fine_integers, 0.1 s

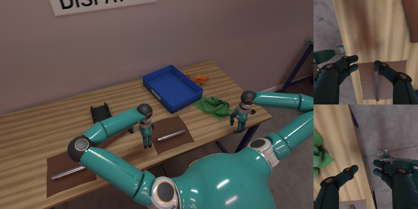R 311 -334 89, -1 0 -100, -99 15 1, 35, tips 0 -26 146, 12 25 147, -12 26 147. L 403 175 106, -1 0 -100, 99 -15 -1, 36, tips 0 28 146, 12 -25 147, -12 -26 147. Base. Camera -138 345 977, 64 -27 -72, -38 -93 1
31087,-33443,8945,20409,-23809,-112,3477,0,-2637,14567,1151,2549,14681,-1151,2551,14656,40271,17458,10610,-23772,-20469,42,3635,0,2799,14574,1151,-2540,14679,-1151,-2552,14662,0,0,0

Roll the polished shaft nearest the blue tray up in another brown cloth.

31953,-31348,8945,20615,-23630,-111,3137,0,-2537,14568,1151,2449,14681,-1151,2451,14656,40152,16571,10310,-23593,-20676,43,2816,0,2199,14574,1152,-2140,14679,-1151,-2052,14662,4,-7,0
